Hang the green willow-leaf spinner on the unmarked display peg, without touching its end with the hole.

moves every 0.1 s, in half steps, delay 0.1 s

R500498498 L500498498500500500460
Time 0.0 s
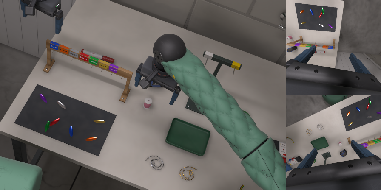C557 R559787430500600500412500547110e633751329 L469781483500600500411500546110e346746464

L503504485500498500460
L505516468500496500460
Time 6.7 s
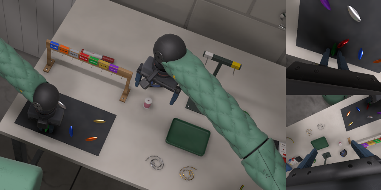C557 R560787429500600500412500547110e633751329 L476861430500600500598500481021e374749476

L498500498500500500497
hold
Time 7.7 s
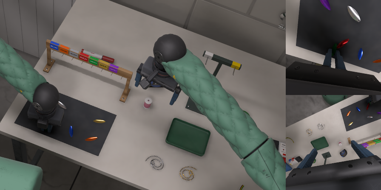C557 R560787429500600500411500547110e633751329 L476861430500600500598500481012e374749476

hold
hold
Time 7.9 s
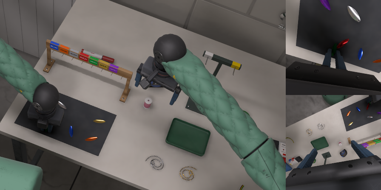C557 R560787430500600500411500547110e633751329 L476861430500600500598500481024e374749476

L496500499
L492498500
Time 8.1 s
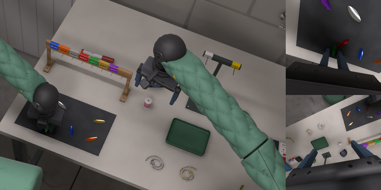C557 R560787429500600500411500547110e633751329 L476861430500600500598500481024e374749476

L488498501
L486498501
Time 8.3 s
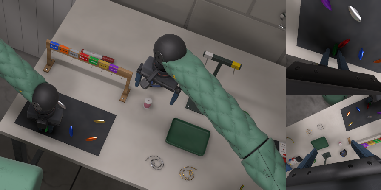C557 R560787429500600500412500547110e633751329 L475861430500600500598500481024e372749476

L490498500
hold
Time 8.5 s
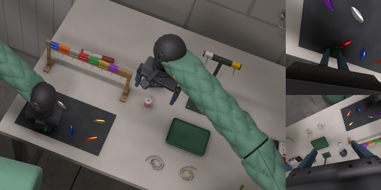C557 R560787429500600500412500547110e633751329 L474861431500600500598500481024e371749475

L502496500
L508496498
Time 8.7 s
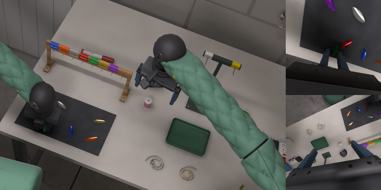C557 R559787429500600500412500547110e633751329 L474861431500600500598500481024e371749475

L507498496
hold
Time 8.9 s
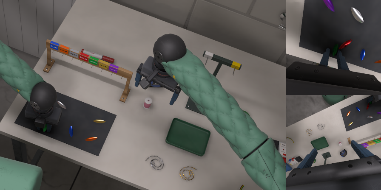C557 R560787430500600500411500547110e633751329 L475861431500600500598500481024e372749476

L500498498
hold
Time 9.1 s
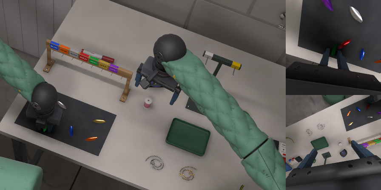C557 R560787430500600500411500547110e633751329 L475861430500600500598500481024e372749476

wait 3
L500500498
hold
hold
L498498500
hold
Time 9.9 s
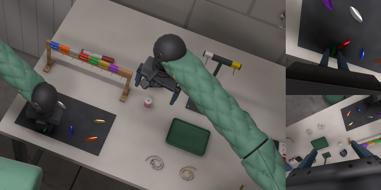C557 R560787429500600500411500547110e633751329 L475861430500600500598500481024e372749476

hold
hold
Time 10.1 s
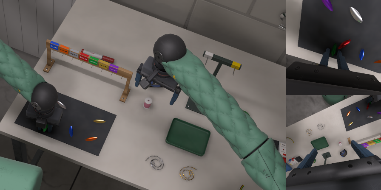C557 R560787430500600500412500547110e633751329 L475861431500600500598500481024e372749476

L498498498500500500497
hold
L498500498500500500497
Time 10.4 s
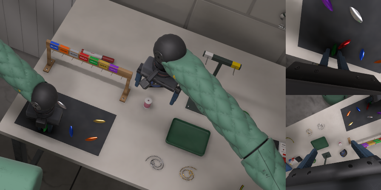C557 R560787429500600500412500547110e633751329 L475861431500600500598500481021e372749476

hold
L500498498500500500497
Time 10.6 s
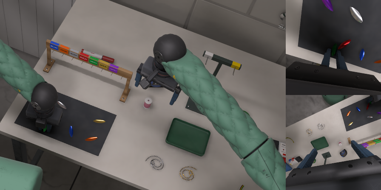C557 R560787429500600500412500547110e633751329 L475861431500600500598500481019e372749476

hold
L500498498500500500497
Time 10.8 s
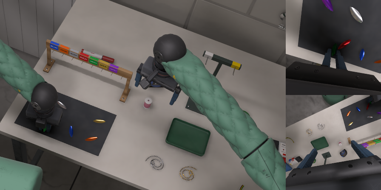C557 R560787429500600500411500547110e633751329 L475861431500600500598500481015e372749476

hold
hold
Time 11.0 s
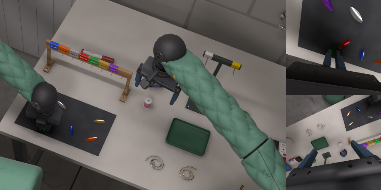C557 R560787430500600500411500547110e633751329 L475861431500600500598500481013e372749476

hold
L498488498500500500496e500494498
L500474498502500500500
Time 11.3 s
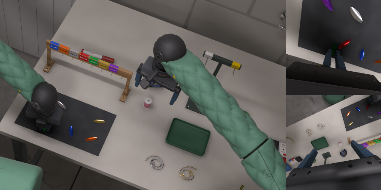C557 R560787430500600500411500547110e633751329 L475861431500600500598500481013e372748475

L506462501511500496496
L514456507521502491500
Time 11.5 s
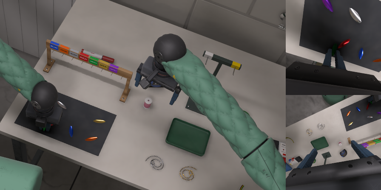C557 R560787430500600500412500547110e633751329 L475857431500600502598500481013e372746474

L531454512528504490500
L547454517532504489500e556448484
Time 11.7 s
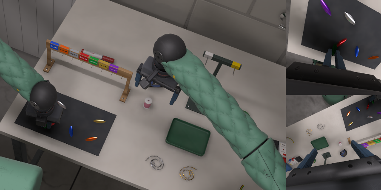C557 R559787429500600500412500547110e633751329 L477853432504599511598498480013e374741472

L557458518536504488500
R500498498 L559466518536504488500
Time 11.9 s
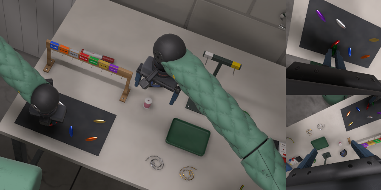C557 R559787429500600500412500547110e633751329 L482849433507598520598497478013e378737471

L559470518536504488500
L560472520538504488500e587466487
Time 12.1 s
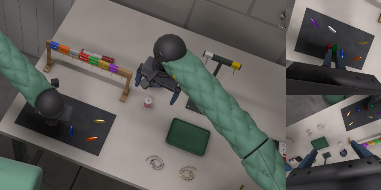C557 R560787429500600500411500547110e633751329 L488845435512594533597496476013e386732469

L562476521538504488500e593470486
L562478521536504488500e592480488
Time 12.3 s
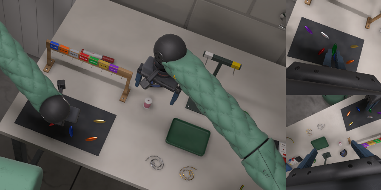C557 R560787429500600500411500547110e633751329 L495842438516587546597496474013e395727467

L565480525536504488500e594486488
L563482527536504488500e594492488
